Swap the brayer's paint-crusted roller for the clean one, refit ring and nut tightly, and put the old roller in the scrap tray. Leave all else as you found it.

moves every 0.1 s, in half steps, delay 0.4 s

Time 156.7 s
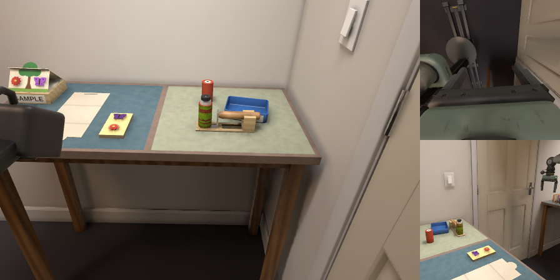C534 R477563258500600500600500499110e390485239

hold
R500494500
R500482500e500482500
R500466500e500464500
R500454500e500456500
R500448500e498458498
R500454500e500460498
R500462500e500460500
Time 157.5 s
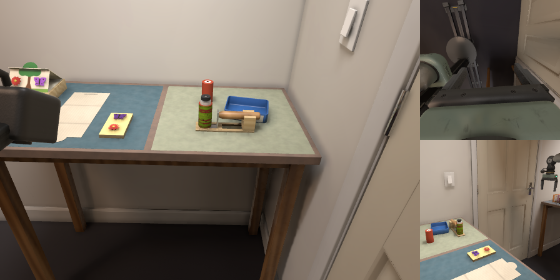C534 R477560258500600500600500499110e390484239

R500466500e500460502
R500474500e503460504
R500488500
R500498500
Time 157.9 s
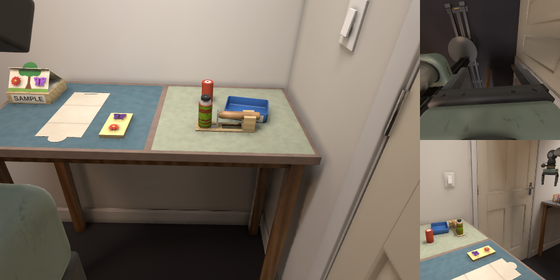C534 R477549258500600500600500499110e390474239

hold
hold
hold
hold
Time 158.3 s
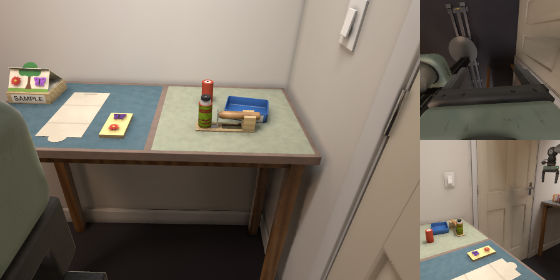C534 R477545258500600500600500499110e390466239

B505500500
B514500500
B525500500
B535501500
B543501500
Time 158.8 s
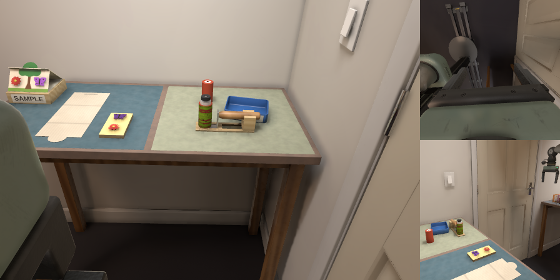C534 R477545258500600500600500499110e390467239

B550501500
B556501499
B561500499
B565501500
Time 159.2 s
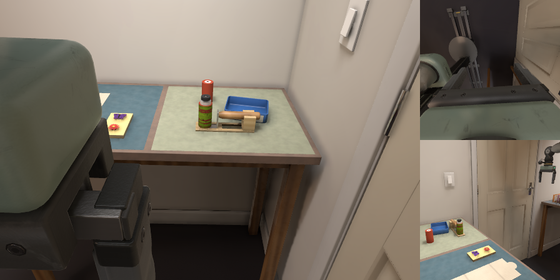C534 R476545270500600500600500499110e390467249

B566502500
B566501500
B564501500
B562501500
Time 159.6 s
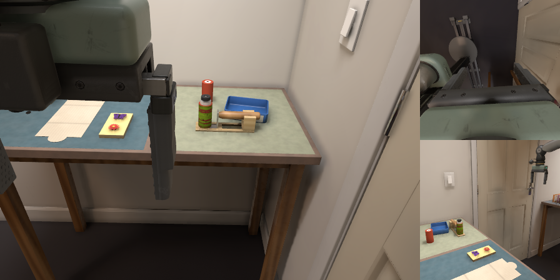C534 R477545295500600500600500499110e390467273

B557501499
B551501499
B544501500
B536501500
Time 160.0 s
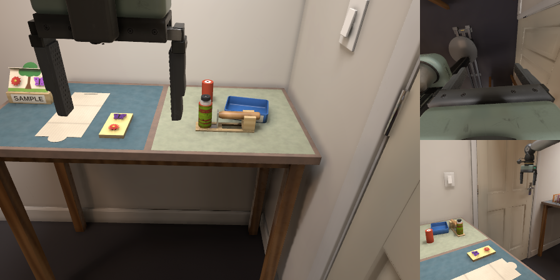C534 R476545325500600500600500499110e390467303

B527500500
B517500500
hold
hold
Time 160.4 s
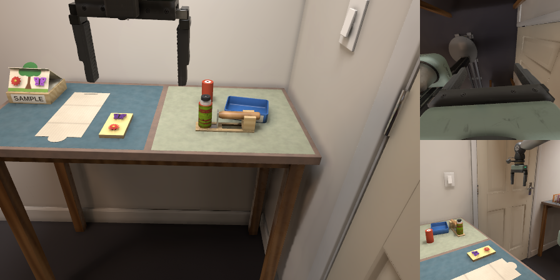C534 R476545347500600500600500499110e389467326

hold
hold
hold
hold
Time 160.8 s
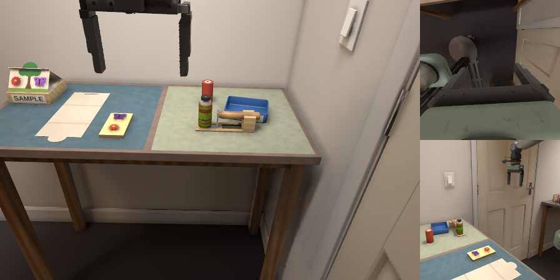C534 R476545353500600500600500499110e390467335

R503504518500516500460
R508508535500536500460
R514514554500552500460
R515516564500564500470
R516518570500568500500
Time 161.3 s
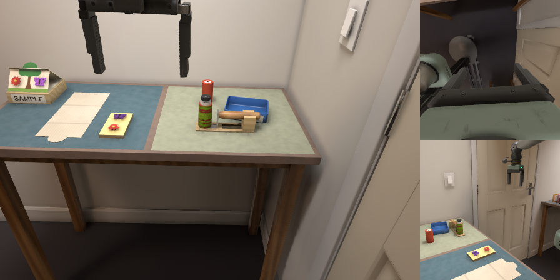C534 R476545353500600500600500497109e390467335

R516518570500570500500
R516518568500570500500
R516518570502570500500
R516518570502570500500
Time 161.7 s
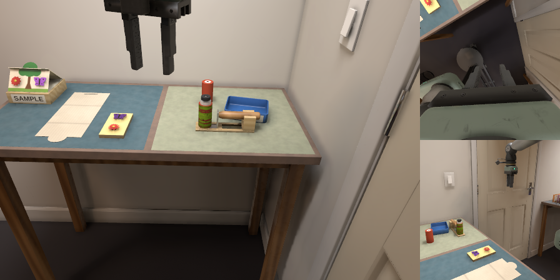C534 R479548363500600500593500462040e394468340

R516520568500570500500
R516520570500570500500
R516520570500570500500
R516520568500570500500
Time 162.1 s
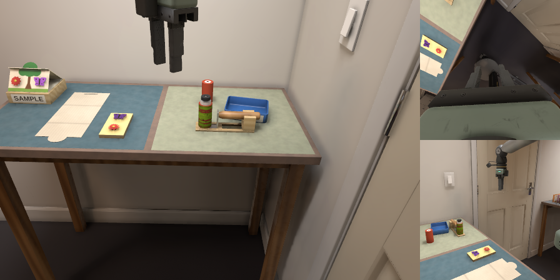C534 R482552379500600500560500420040e399472351

R516522570500570500500
R516522568500570500500
R516524568500570498500
R516524568502570498500
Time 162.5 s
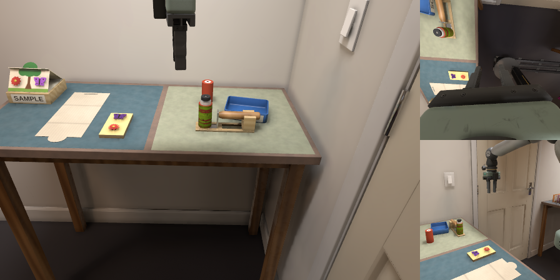C534 R486556395499600500510500401040e404478363

R516526568502570500500
R516526566500570500500
R516528566500570500500
R516530566502570500500
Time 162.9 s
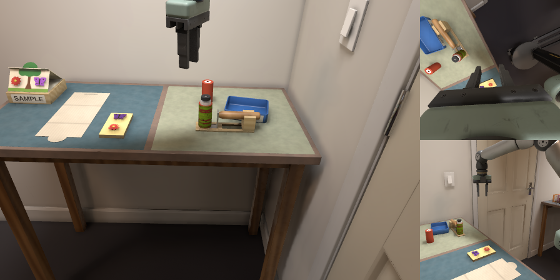C534 R490561410500600500458499409040e408487376

R517534564500570500500
R515538562500570500500
R512544559500570498500
R510550547500570498500
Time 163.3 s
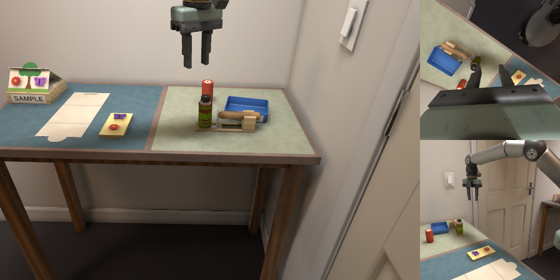C534 R493567425500600500417500444040e413499387

R508556535502564500500
R507546519502540500500
R503530506
R500516500
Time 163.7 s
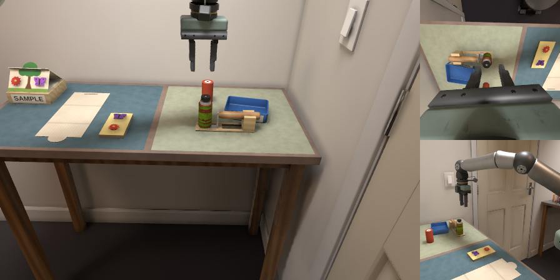C534 R497575439500600500400500495040e418513395

R500510500
R500506500500500500500
hold
hold
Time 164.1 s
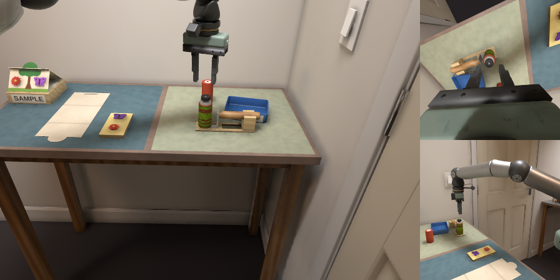C534 R498585444500600500403500526040e421520398

hold
hold
R502510502
R505524505
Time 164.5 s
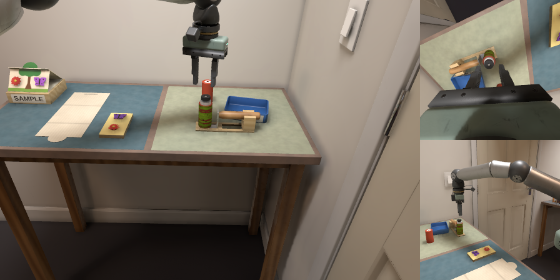C534 R498587444500600500403500526040e420521398

R507536507
R505542507
R503540506e500524510
R500534502
R500518500
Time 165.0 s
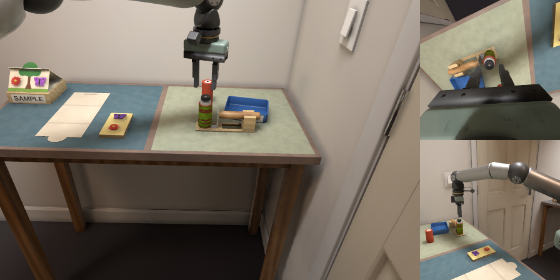C534 R499590445500600500403500526040e421522398

hold
hold
R500500500500500500460
hold
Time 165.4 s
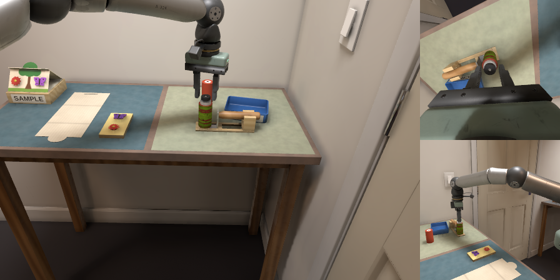C534 R499598445500600500403500526040e422527400

hold
hold
hold
hold
R500500500500484500500
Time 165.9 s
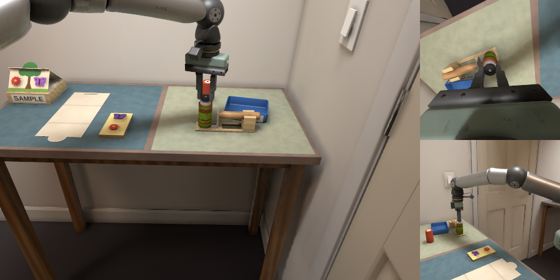C534 R499598445500600500403500526025e422527400

R500500500500462500500
R500500500500430500500
R500500500500400500500
R500500500500390500500
R500500502500388500500
R500500502500388500500
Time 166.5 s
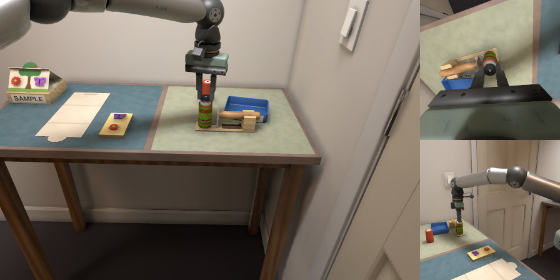C534 R499598445500600500401500513024e422527400

R500500500500388500500
R500500500502390500500
R500500500502390500500
R500500500500388500500e507496495
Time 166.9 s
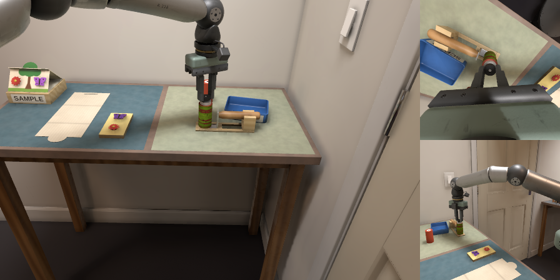C534 R499598445500600500422500438024e424525398

R500500500500388500500
R500500502500388500500
R500500500500388500500
R500500500500388500500
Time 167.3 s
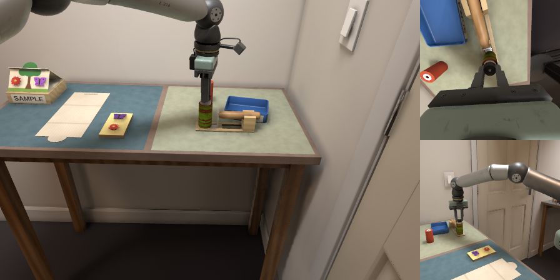C534 R499598445500600500506500400024e426522394

R500500500500388500500
R500500500500390500500
R500500500500390500500
R500500500500388500500
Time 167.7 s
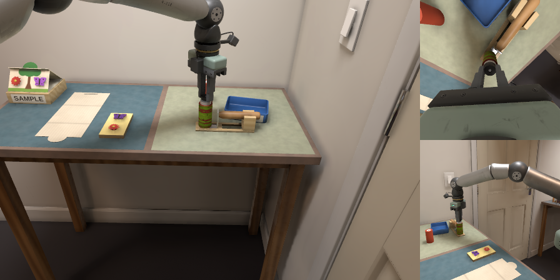C534 R499598445500600500573500431024e428521392

R500500500500388500500
R500500500500388500500
R500500500500388500500
R500500500500390500500
